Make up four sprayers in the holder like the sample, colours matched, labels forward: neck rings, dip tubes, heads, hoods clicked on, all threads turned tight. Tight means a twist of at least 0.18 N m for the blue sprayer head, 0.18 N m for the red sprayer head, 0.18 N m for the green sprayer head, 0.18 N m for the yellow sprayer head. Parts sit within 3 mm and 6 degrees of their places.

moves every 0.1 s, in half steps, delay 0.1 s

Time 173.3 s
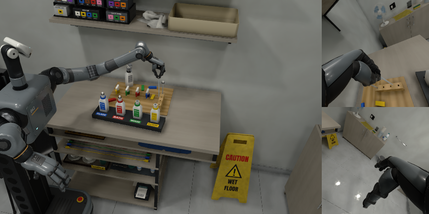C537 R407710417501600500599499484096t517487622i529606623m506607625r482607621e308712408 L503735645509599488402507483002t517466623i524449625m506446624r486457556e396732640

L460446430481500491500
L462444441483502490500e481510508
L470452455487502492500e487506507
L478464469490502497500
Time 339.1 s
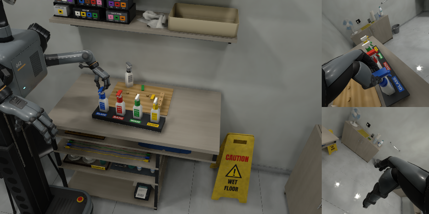C537 R407650416501600500599499484096t517487622i529606623m506607625r482607621e308652408 L414751628496598481404501527017t516473623i525440624m506440624r486457556e311699616

L500456500t500501500i500498500m500498500
L499450498t500504500i501493500m500494500r500501502
L499456498t501509500i501488500m500489500r500501505
L500474500t501512500i502484500m500484501r500501505
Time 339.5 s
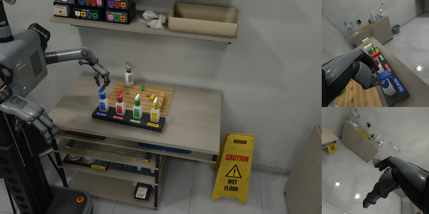C537 R407650416501600500599499484096t517487622i529606623m506607625r482607621e308652408 L414744628496598481404501527022t516476623i525437625m506437624r486457557e310698618

Lt501509500i501487500r500501505
Lm500492500r500501505
Lt500501500m500497500r500501504
Lr500501503
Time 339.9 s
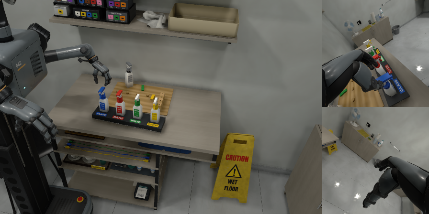C537 R407650416501600500599499484096t517487622i529606623m506607625r482607621e308652408 L414741628496598481404501527049t517487623i527421625m506421625r487459563e310697618

L501498502t500501500i500499500m500498500r500501502
L510492515503494500500t500507500i501493500m500493500
L521484532506486498500t500512500i501488500m500488500
L533476550510480497500t500516500i502484500m500484500
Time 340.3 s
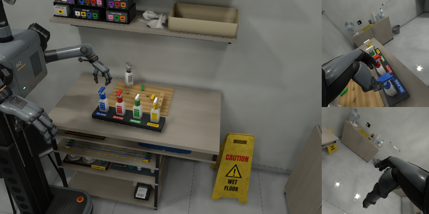C537 R407650416501600500599499484096t517487622i529606623m506607625r482607621e308652408 L416739630497598482403501524058t517490623i527416625m506416625r487460566e311697619

L539468561513476498500t500513500i501488500m500487500
L535456563514474499500
L524446554514472499500
L507434534514472499500i500499500
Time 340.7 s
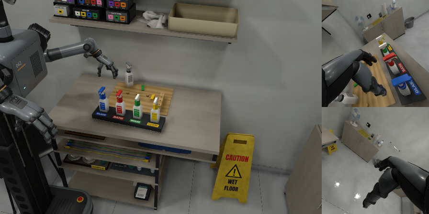C537 R407650417501600500599499484096t517487622i529606623m506607625r482607621e308652408 L423733642500599490400501509087t517505624i528402625m506402625r487460567e316698623

L491430511513474501500e499500498
L486440498510480500500
L487456492506488501500
L492478496503494500500
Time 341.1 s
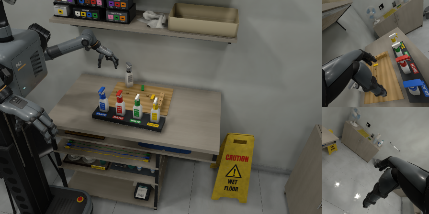C537 R407650416501600500599499484096t517487622i529606623m506607625r482607621e308652408 L422718646501600499401501489088t517506623i528401625m506401625r487460567e316698623

L498494501501498502500
hold
hold
B501500500
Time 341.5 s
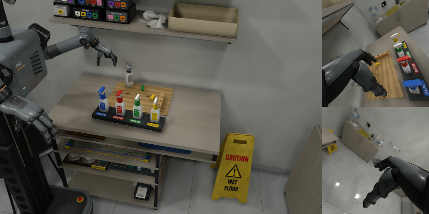C537 R407650416501600500599499484096t517487622i529606623m506607625r482607621e308652408 L421717646500600500401500487088t517506624i528401625m506401625r487460567e316698624

B510500500
B524500500
B539500500
B547500500
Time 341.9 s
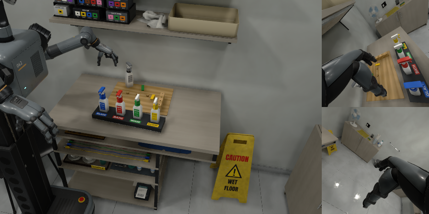C537 R409649416502600500599498484096t517487622i529606623m506607625r482607621e313652407 L424716645501600500401501488088t517506623i528401625m506401625r487460567e320698623

B547500500
B537500500
B521500500
hold
